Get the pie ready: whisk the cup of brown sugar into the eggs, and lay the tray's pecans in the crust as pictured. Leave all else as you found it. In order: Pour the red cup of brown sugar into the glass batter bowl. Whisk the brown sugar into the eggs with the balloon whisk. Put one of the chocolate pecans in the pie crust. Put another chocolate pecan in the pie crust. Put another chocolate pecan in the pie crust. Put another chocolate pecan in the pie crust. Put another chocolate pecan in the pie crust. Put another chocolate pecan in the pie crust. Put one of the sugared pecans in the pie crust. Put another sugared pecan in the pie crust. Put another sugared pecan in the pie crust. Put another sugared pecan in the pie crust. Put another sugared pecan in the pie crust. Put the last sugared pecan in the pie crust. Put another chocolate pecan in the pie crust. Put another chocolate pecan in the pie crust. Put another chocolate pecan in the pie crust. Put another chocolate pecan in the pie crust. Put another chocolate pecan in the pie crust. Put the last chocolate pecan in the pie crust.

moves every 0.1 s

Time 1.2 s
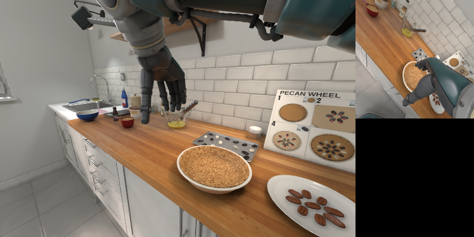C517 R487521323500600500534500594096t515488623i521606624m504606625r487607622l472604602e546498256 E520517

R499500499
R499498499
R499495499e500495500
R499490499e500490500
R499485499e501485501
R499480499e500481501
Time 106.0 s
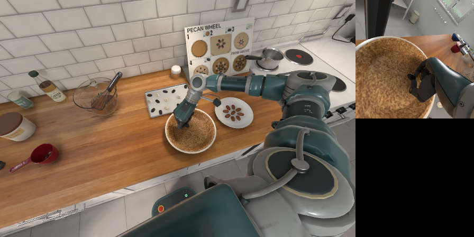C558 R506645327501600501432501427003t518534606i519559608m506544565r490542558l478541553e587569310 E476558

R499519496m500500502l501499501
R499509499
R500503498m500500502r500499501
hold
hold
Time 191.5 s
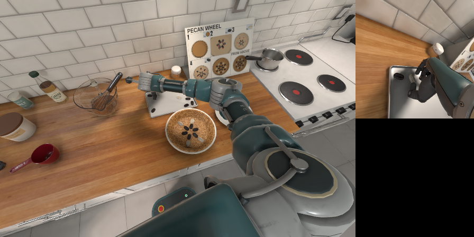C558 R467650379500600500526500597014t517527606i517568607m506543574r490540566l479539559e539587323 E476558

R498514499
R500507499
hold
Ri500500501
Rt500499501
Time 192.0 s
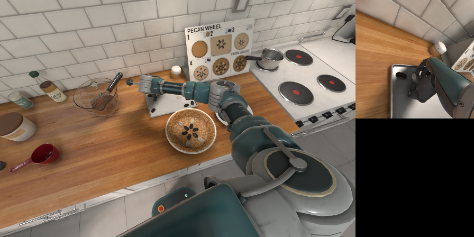C558 R467653379500600500526500597014t517527606i518567607m506543574r490540566l479539559e538588322 E476558

Rt500502501i500498501
Rt500504501i500496501
hold
Rt500504500i500496501
Ri500496501
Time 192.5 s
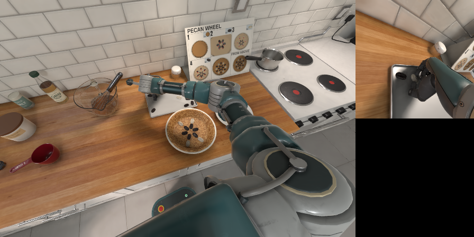C558 R467653379500600500526500597007t517531606i518563607m506543574r490540566l479539559e538588322 E476558

Ri500496501
Ri500500501
Rt500500499i500499499m500500499r500500499
Rt501502498i501497498m500500497r500500497l500500497
hold
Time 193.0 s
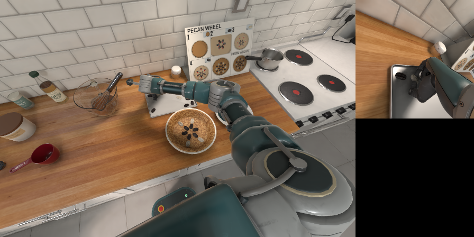C558 R467653379500600501526500597006t518532606i518561606m506543572r490540564l479539558e538588322 E476558

Rt501503499i501496499m500500497r500500497
Ri500497500m500500497r500500497l501501498
Rm500500497r500500497l501501498
R499500498m500500497r500500497l501501498
R499494498t500502499m500500497r500501497l500500498
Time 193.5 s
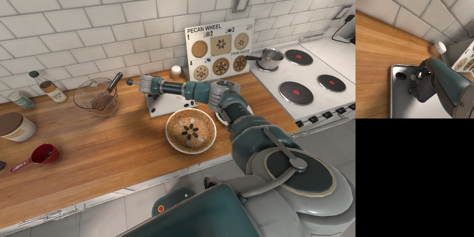C558 R467653379500600500526500597005t518532606i518561607m506543567r490540560l479540554e538588322 E476558

R500485497500499500500
R502472494t500503499i501496499m500501498l500501498e510486506
R506466487500497500500r499501499
R513470472500493500500m500501499l500501499
R521480456500489500500r500501499
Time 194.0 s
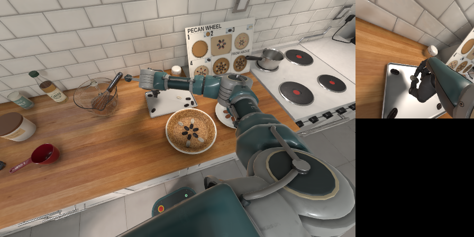C558 R471640371499600501519499598004t518533606i519560608m506545565r490542558l479541552e546583324 E476558

R526490445500487500500
R528496441500485500500e548496488
R528500439499485499500e546494486
R528501439499485499500e544494484
R528501439499485500500e542494481
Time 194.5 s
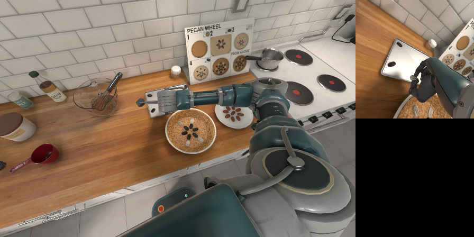C558 R485638342499600501493499600004t518533606i519560608m506545565r490542557l478541552e569581317 E476558

R528502439499485500500e541493480
R527504441499485500500e538491479
R525510445500486500500
R518520459500490500500
R510528474499494499500
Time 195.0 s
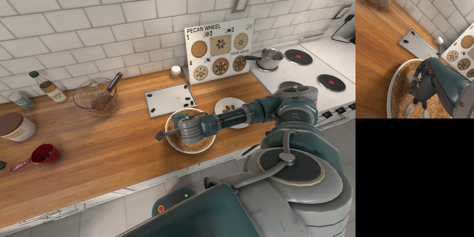C558 R497644317499600501471498596004t518533606i519560608m506545565r490542557l478541552e586580308 E476558

R504527489499497499500
R500521496
R500511498
hold
hold
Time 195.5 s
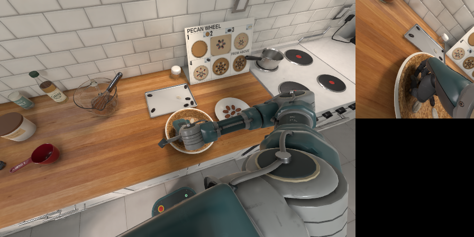C558 R498651316499600501469499595004t518533606i519560608m506545565r490542557l478541552e586583305 E476558

R500501499t500501499i500498499
Rt499500500i500499500
Rt500499500i500501500
Rt500498500i500502500
Rt500497500i500503500
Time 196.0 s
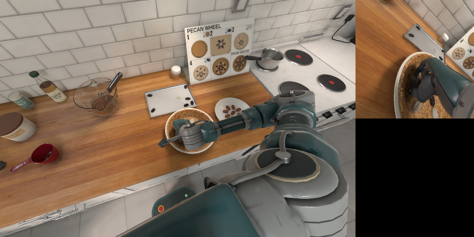C558 R498651316500600501469499595006t518532606i519561607m506545565r490542557l478541552e586583306 E476558

R499499498t500496500i500504500
R499491498t500497501i499504501
R499482500500501500500t500499500i499503500
R500473510500503500500m500499505r500500502l500498502
R501471521500507500500m500500506r500497504l501498503e502483506
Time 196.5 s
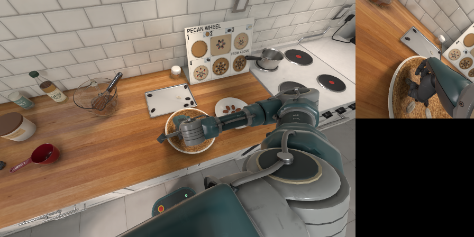C558 R498643318499600500472499596011t518528606i518566607m506544567r490542558l478540553e587580306 E476558

R501478540501513500500m500500506r500499506l500498506e498486509
R501489556500518500500m500500505e492491511
R501496565500521500500r500501503l500500503e487497512
R502498567500522500500r500500502l501500502e485500512
R502499565501522500500m500500501r500500502e480503513
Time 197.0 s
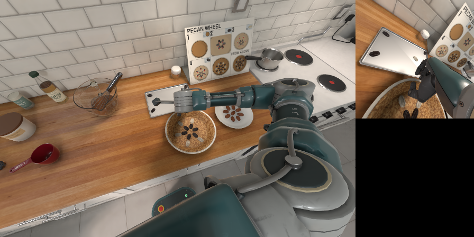C558 R499639349499600500506500600011t518528606i518566607m506544574r490541565l479539559e582577312 E476558

R502499564501522500500l500500501e476503515
R502502560501520500500r500500501
R501507552501517500500
R500515533501511500500
R500519516501506500500
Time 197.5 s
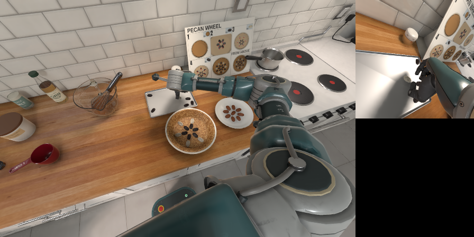C558 R500643373499600500534501594011t518528606i518566607m506544574r490541566l479539560e570579318 E476558

R500514504
R500506500
hold
hold
R497508499500500499500
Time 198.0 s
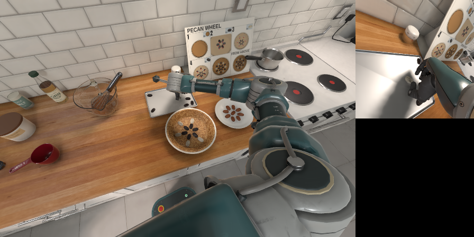C558 R500646375499600501535500594011t518528606i518566607m506544574r490541566l479539560e568581318 E476558

R496515500
R496518500
R498513499
R499508498
hold
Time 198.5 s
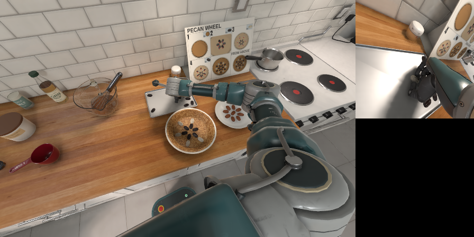C558 R499652375500600501535500594011t518529606i518566607m506544574r490541566l479539560e565584318 E476558

Ri500500501
hold
Rt500502501i500498501
Rt500504501i500496501
hold
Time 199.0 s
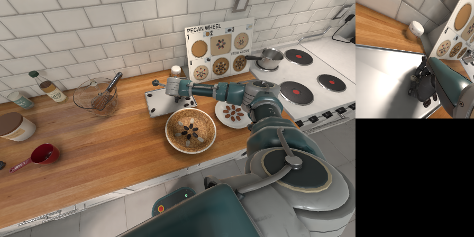C558 R499652375500600501535499594007t518531606i518563607m506544574r490541566l479539560e565585318 E476558

Rt500503500i501496501
Rt500502500i501496501
Rt500502500i500496501
Rt500499500i500499500
Rt500502498i500498498m500500498r500500498l500501498
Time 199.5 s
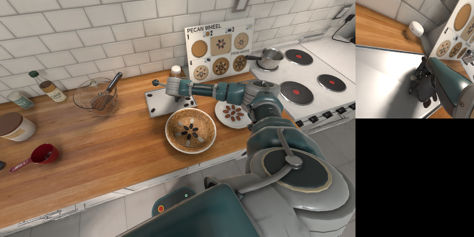C558 R499652376500600501535499594005t518532606i518560608m506544574r490541566l478539560e565584318 E476558

Rm500500497r500500497l501500497
Rt500504499i500496499m500500497l501501497
Rt500503499m500500497r500500497l501501498
Rm500500497r500500497l500500498
Rm500500497l500500498
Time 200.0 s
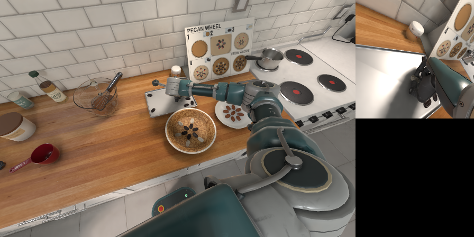C558 R499652375500600501535499594004t518533606i518560607m506544569r491541561l479540555e565584318 E476558

R501501497m500500497r499500497l500500498
R501494497e502494502
R501484497m500500497r500501498l500501498
R501470496500499499500
R504464490500496498500
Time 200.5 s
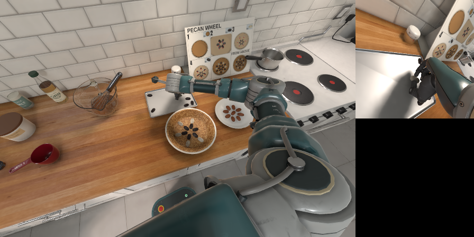C558 R500644374501600501534499594004t518533606i518560608m506544565r490541558l478541553e567581318 E476558

R514468474499490496500m500501499r500501499
R524478457498484495500
R531489446498480493500e546480478
R533496442499479492500e543480475
R532500440499478491500e542480472
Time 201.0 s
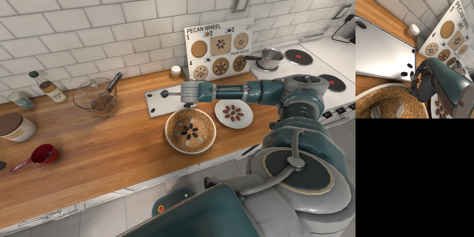C558 R512637354510599501508498600004t518533606i518560608m506545564r490542558l479541552e585572310 E476558

R532501440499478492500
R532503442500478492500
R530509446500480492500
R521520460500485494500
R512530476500491497500
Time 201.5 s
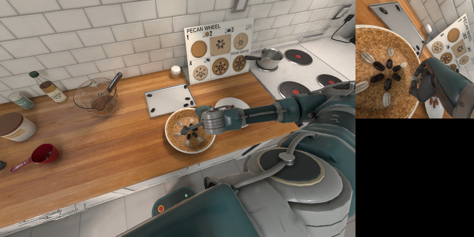C558 R528642327523597508471499596004t518533606i518560608m506545564r490542558l479541552e602564296 E476558

R504529490
R501522496
R499511499
hold
hold
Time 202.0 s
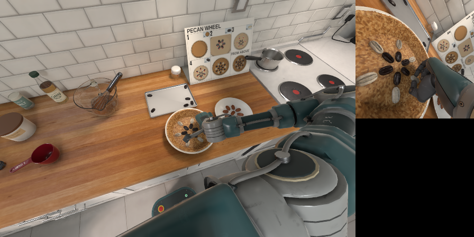C558 R529650326523597508469499595004t518533606i518560608m506545564r490542558l479541552e601567296 E476558

hold
R499500499t500501500i500498499
R499501499t500499500i500499500
Ri500501500
Rt500498500i500502500
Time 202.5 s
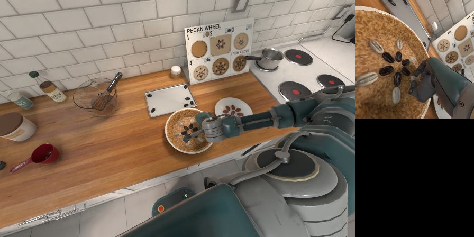C558 R529651326523597508469499595005t517532606i518560608m506545564r490542558l479541552e601568296 E476558

Rt500497501i500503500
R500497499t500496501i499505500m500499503r500500502l500500502
R500491499t500497500m500499505r500500503l500500503
R499484500m500500506r500499504l500499503
R497476504500500501500i500501500m500500506r499500504l500500503
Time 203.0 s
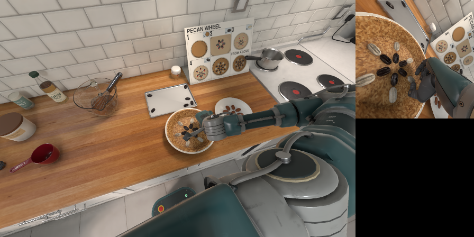C558 R529646326523597508469499595012t517528606i517566608m506544570r490541561l478540555e602566295 E476558

R495472513499500502500m500500505r500500502l500500502
R490477530499501504500r500500502l500500502
R486488545498502506500r500500502
R483496555498502507500m500500501e489501515
R482498558498502508500r500500502l500500501
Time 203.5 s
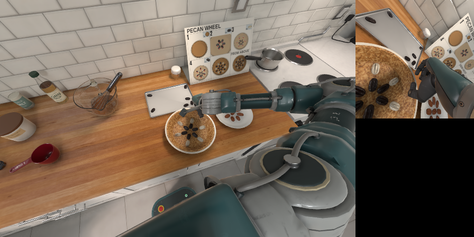C558 R522639346514599504472500596012t517528606i517566608m506544574r490542564l478540558e600564298 E476558

R482498558498502509500r500499501
R483500556498502509500r500499501
R485503550499501507500l501499501
R487509542499501506500
R492516526500501504500
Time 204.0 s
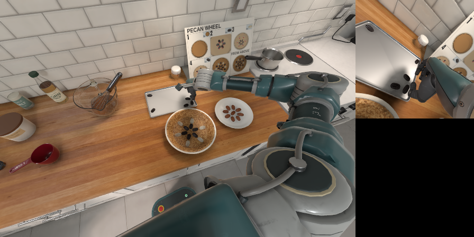C558 R515640370502600500474501597012t517528606i517566608m506544574r490541566l479539559e591568307 E476558

R496520511
R499514501
hold
hold
R500500498
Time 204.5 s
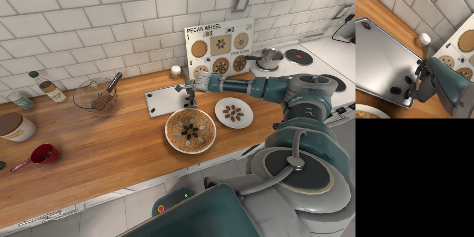C558 R514646374501600500474500597012t517528606i517566608m506544574r490541566l479539559e588571308 E476558

hold
hold
hold
R500500498
hold
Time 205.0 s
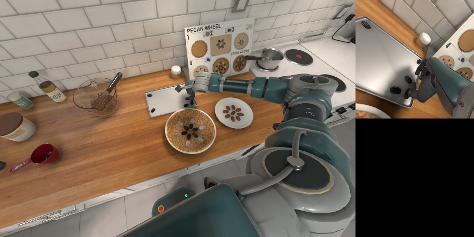C558 R514646374501600500474500597012t517528606i517566608m506544574r490541566l479539559e588571308 E476558

hold
hold
R497507499500500501500e496501503
R494515498
R495518498
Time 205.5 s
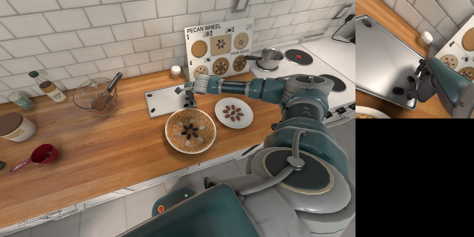C558 R512650373500600500474500597012t517528606i517566608m506544574r490541566l479539559e587572309 E476558

R497515498
R499508498
hold
hold
R500502498
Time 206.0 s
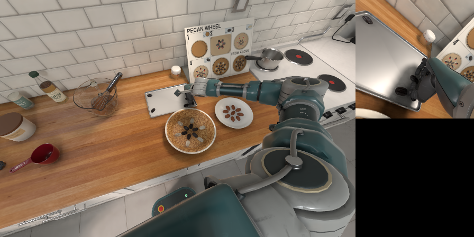C558 R512653374499600501474499597012t517528606i518566607m506544574r490541566l479539559e586574309 E476558

Rt500502500i500498501
Rt500505500i500496501
hold
Ri500496500
Ri500496500
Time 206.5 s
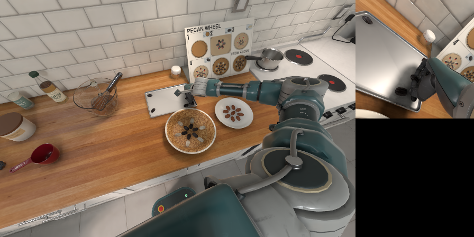C558 R512653374499600501474499597005t517532606i518562607m506544574r490541566l479539559e586574309 E476558

Ri500498501
Rt500499500i500499500m500500499
Rt500501499i500498499m500500497r500500497l500500497
hold
Rt501503499i501496499m500500497r500500497l501500497
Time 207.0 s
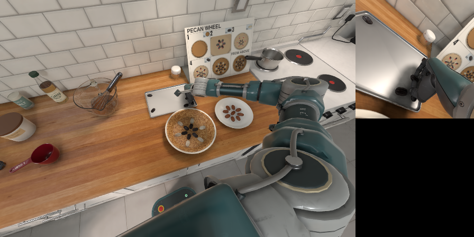C558 R512653374499600501474499597005t517532606i518561607m506544572r490540563l479539557e586574309 E476558

Rm500500497r500500497l501501498
Rm500500497l501501498
Rm500500497r500500497l500500498
R500500497m500500497r500500497l500500498
R500494498
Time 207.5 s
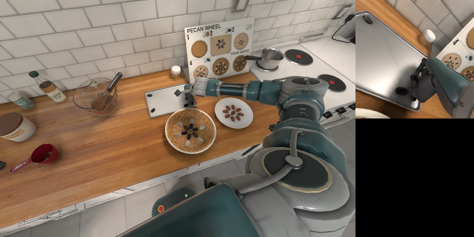C558 R512652374499600501474499597004t518533606i519560607m507544567r490540559l479540554e586574309 E476558

R500484498i500497499m500501498r500501498l500501499
R500471496500499500500
R502464490501497499500t500504499i500496499r500501499l500501499
R506468473502490496500
R511478455503483493500
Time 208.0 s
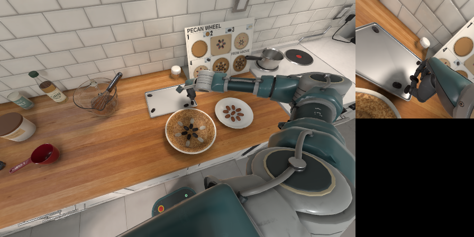C558 R514639366503600503465499594004t518533607i518560608m507545565r490541558l478541552e592568306 E476558

R514488442504477491500
R516496436504475490500
R516502435505475491500
R514506440506477492500
R510518455504483494500
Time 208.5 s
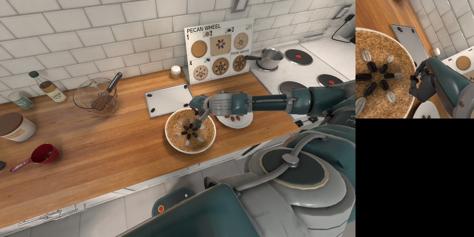C558 R523638337515597517430498572004t518533607i518560608m507545565r490541557l478541552e605558292 E476558

R505528473502490497500
R501529489500495499500
R500522496
R500511499
hold
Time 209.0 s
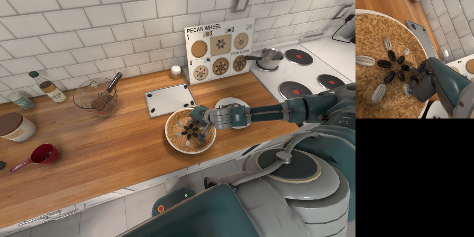C558 R524649333516597518426499567004t518533607i518560608m507545565r490541557l478541552e605561291 E476558

hold
hold
hold
hold
Re502504495
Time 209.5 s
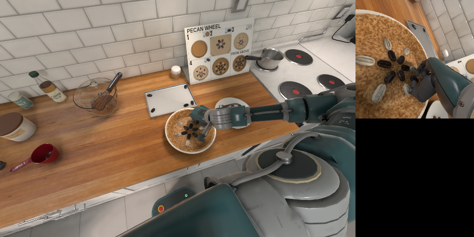C558 R524649333516597518426499567004t518533607i518560608m507545565r490541557l478541552e605561292 E476558

hold
Re502506494
R498499500
Re503506494
hold
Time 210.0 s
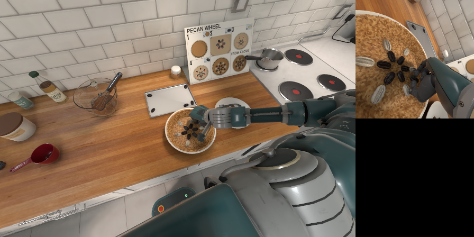C558 R523649333515597518426499567004t518533607i518560608m507545565r490541557l478541552e606564289 E476558

Re504506492
R499499499501499500500
R499500498e503507492
Re502510491
Re502510491
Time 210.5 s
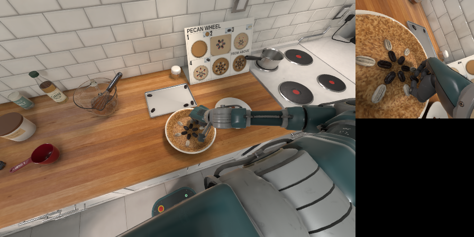C558 R524649333515597518426499567004t518533607i518560608m507545565r490541557l478541552e607569286 E476558

R499499499e502509491
Re502512489
Re502515486
Re501517485
R498499499e500519484
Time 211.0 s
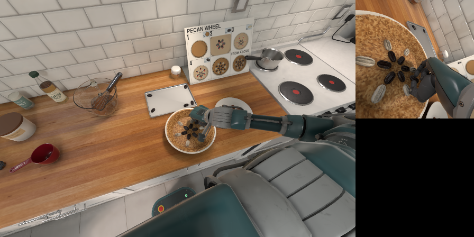C558 R524649333515597518426499567004t518533607i518560608m507545565r490541557l478541552e608576279 E476558

Re499522482
Re497525479
Re495528477
Re493530475
R499499499e490531474
